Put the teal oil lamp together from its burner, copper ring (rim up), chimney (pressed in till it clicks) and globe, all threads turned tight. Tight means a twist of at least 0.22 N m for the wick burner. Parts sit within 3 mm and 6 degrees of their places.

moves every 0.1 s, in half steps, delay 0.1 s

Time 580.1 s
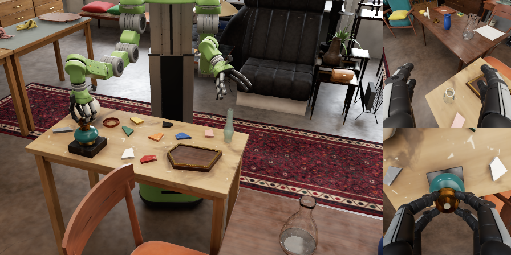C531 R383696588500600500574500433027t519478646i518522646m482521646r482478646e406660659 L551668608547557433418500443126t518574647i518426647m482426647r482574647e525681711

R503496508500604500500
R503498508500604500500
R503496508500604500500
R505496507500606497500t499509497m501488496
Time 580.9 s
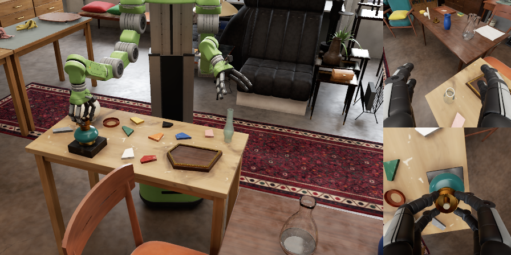C531 R383696588499600501435500424028t519478646i518521646m482520645r482478646e406661658 L551668608547557433418500443126t518574647i518426647m482426647r482574647e525681711

R506496508500564497500
R506496508500524497500i501486496m501489497r501514496
R506496508499506499500
hold
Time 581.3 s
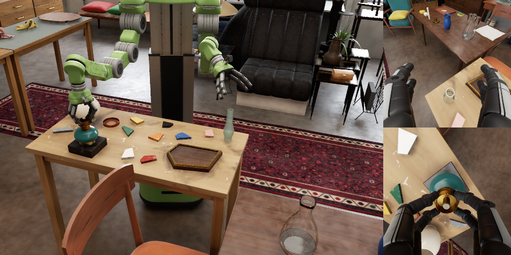C531 R383696588500600501416500445027t519477646i518521646m482520646r482478646e406661658 L551668608547557433418500443126t518574647i518426647m482426647r482574647e525681711

hold
R506494508t499508498i501490497m501492498r501511497
Rt500503499i500496499m500497499r500504499
Rt500499500i500501500m500501500r500499500
R508496510t500499500i500501500m500501500r500499500
Rt500499500i500502500m500502500r500499500
R508498510500492497500t500498500i500502500m500502500r500498500
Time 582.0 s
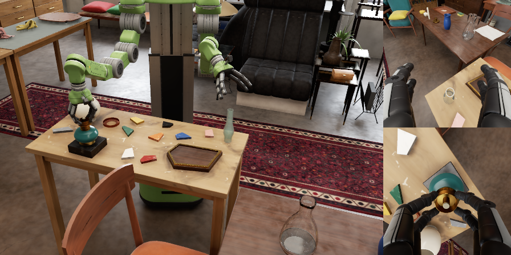C531 R383696588499600500416500446032t519475646i518523647m482522646r482476646e406661658 L550668608547557433418500443126t518574647i518426647m482426647r482574647e525681711

R507498507500456497500t500494500i500507500m500507500r500494500
R506498505501418499500t499494500i500508500m500507500r500494500
R503498506499398501500t499497500i500506500m500507500r500496500
R503498506499396501500i500502500m500504500
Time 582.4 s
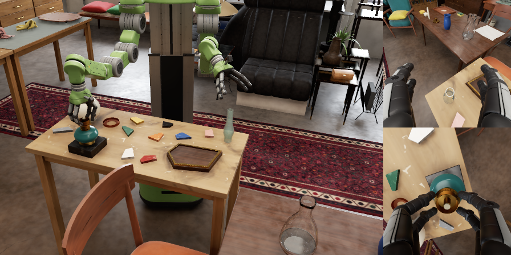C531 R383696588501600500453501412045t519469646i518531647m482529646r482470646e406659659 L550668608547557433418500443126t518574647i518426647m482426647r482574647e525681711

R502498507500396500500
R502496507500394500500
R502498507500394500500
R503498506500396500500
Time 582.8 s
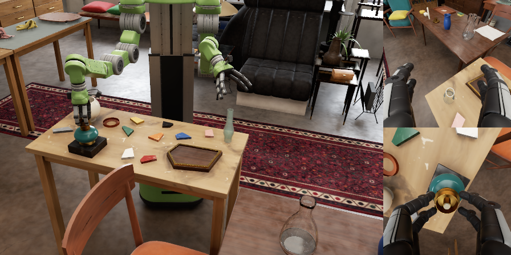C531 R383696588500600501528500404045t518470646i518531647m482531646r482470646e407656660 L550668608547557433418500443126t518574647i518426647m482426647r482574647e525681711

R503498506499396501500
R503498506499396501500
R503498506500396500500
R503498506500396500500
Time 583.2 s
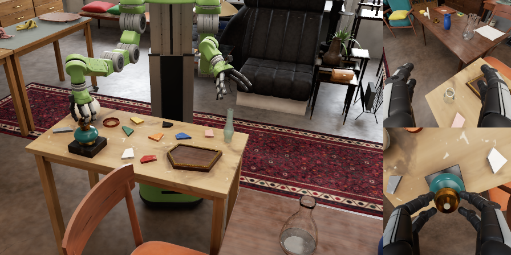C531 R383696588500600500587500451045t518470646i518531647m482531646r482470646e407653661 L551668608547557433418500443126t518574647i518426647m482426647r482574647e525681711

R502498507500396500500
R503498506500396500500
R503498506500396500500
R503500506499396501500
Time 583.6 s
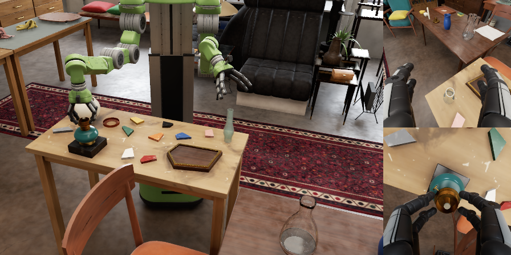C531 R383696588500600500599500516045t518470646i518531647m482531646r482470646e407650662 L550668608547557433418500443126t518574647i518426647m482426647r482574647e525681711

R503500506499396501500
R503500506500396500500
R503498506500396500500e494492489
R503498506499396499500e494498489
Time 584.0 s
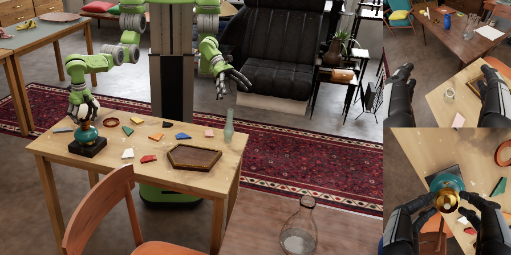C531 R383696588500600500551500586045t518470646i518531647m482531646r482470646e407647663 L550668608547557433418500443126t518574647i518426647m482426647r482574647e525681711

R503500506500394500500e492502488
R502498504500396500500e494498486
R503500506500396500500e494500486
R503498506499396501500e494500489
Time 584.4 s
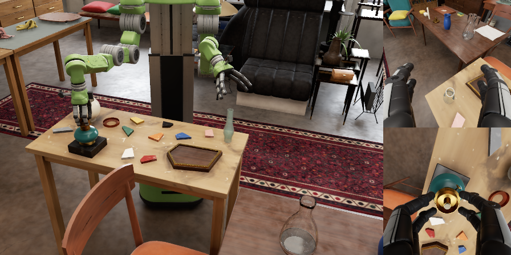C531 R383696588501600500476500597045t518470646i518531647m482531646r482470646e407647662 L550668608547557433418501443126t518574647i518426647m482426647r482574647e525682711

R503498506499394501500e494498489
R502498504499396499500e492498488
R503500506500396500500e491502486
R503500506500402500500e494500486
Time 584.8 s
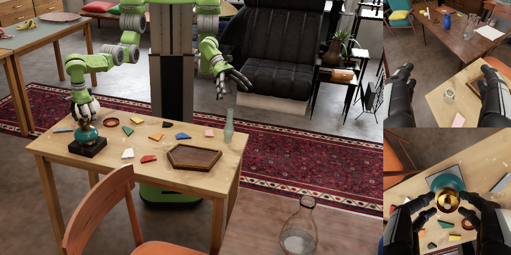C531 R383696588501600500420501561045t518470646i518531647m482531646r482470646e407646662 L551668608547557433418500443126t518574647i518426647m482426647r482574647e525681711

R503498506500438500500
hold
hold
R502500504500500500500
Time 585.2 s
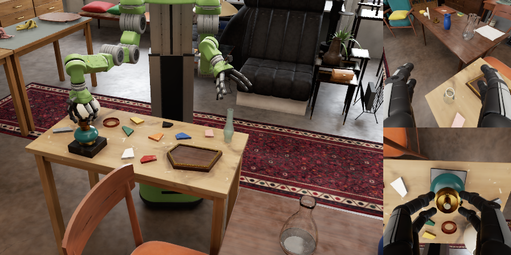C531 R383696588501600500404501528045t518470646i518531647m482531646r482470646e407646662 L551668608547557433418500443126t518574647i518426647m482426647r482574647e525682711

hold
hold
R503498506t500502500i500497500m500498500r500502500
Rt500505500i500495500m500492500r500504500
Ri500495500m500491500r500504500
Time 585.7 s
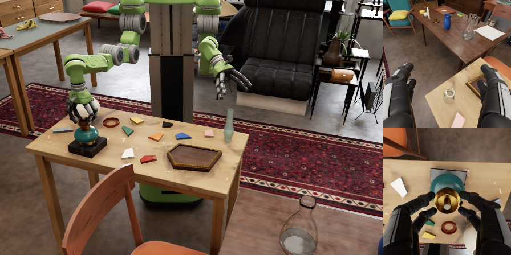C531 R383696588501600500404501527043t518471646i518530647m482530646r482471646e407646662 L550668608547557433418500443126t518574647i518426647m482426647r482574647e525682711

Rt500505500i500495500m500496500r500504500
Rt500505500i500495500m500496500r500504500
Ri500495500m500501500r500504500
Rt500501500i500499500m500499500r500501500
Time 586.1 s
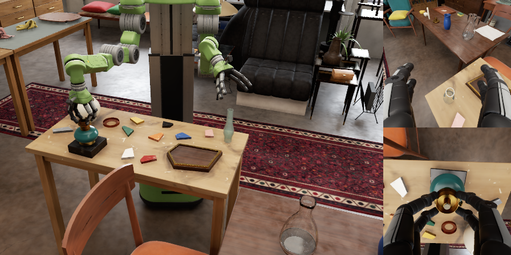C531 R383696588501600500404501528031t518477647i518524647m482524646r482475646e407646662 L550668608547557433418500443126t518574647i518426647m482426647r482574647e525682711

Rt500504499i500494498m500493498r500506499
Rt500508497i500487495m500485495r500512496
Rt500511496i500483494m500482494r500516495
R503498506499506501500i500485495m500484495
R503498506499542501500
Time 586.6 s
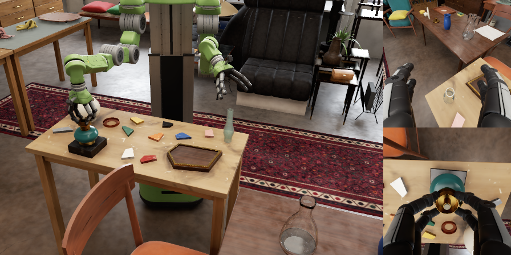C531 R383696588501600500404501528027t519479646i518521646m482522646r482478646e407646662 L550668608547557433418501443126t518574647i518426647m482426647r482574647e525682711

R503498506500582500500
R503498506500602500500
R503498506500604500500
R503498506500604500500
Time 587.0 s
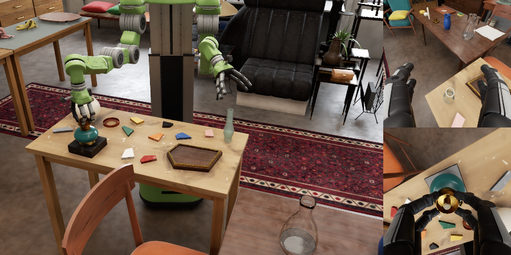C531 R383696588501600500444501583026t519479646i518521646m482522646r482478646e407651662 L550668608547557433418500443126t518574647i518426647m482426647r482574647e525682711

R503498506500606500500
R503498506501606501500
R503498506501604501500
R503498506500604500500
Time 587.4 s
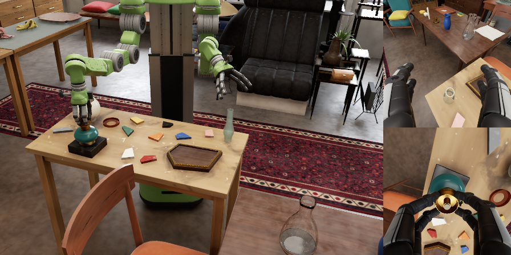C531 R383697588500600500518500598026t519479646i518521646m482522646r482478646e407655661 L550668608547557433418500443126t518574647i518426647m482426647r482574647e525682711

R503498506500604500500
R503498506500604500500e494504486
R503498506501604501500
R503498506500604500500e494498486
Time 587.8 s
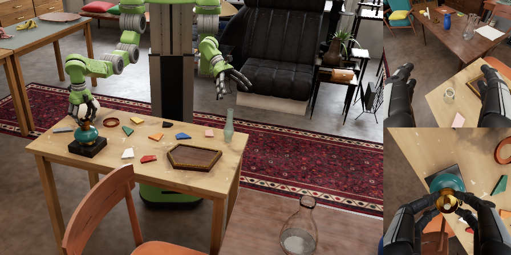C531 R383697588500600500581500558026t519479646i518522646m482522646r482478646e407657660 L550668608547557433418500443126t518574647i518426647m482426647r482574647e525681711

R503498506500606500500
R503498506500606500500
R503498506500606500500
R503496506500604500500
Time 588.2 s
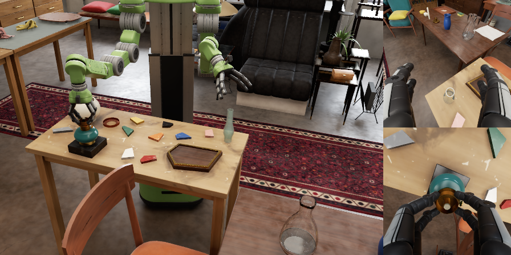C531 R383697588500600499599500484027t519479646i518521646m482522646r482478646e407660660 L551668608547557433418500443126t518574647i518426647m482426647r482574647e525681711

R503496506501604499500
R503498506501604499500
R503498506500606500500
R502496507501606501500
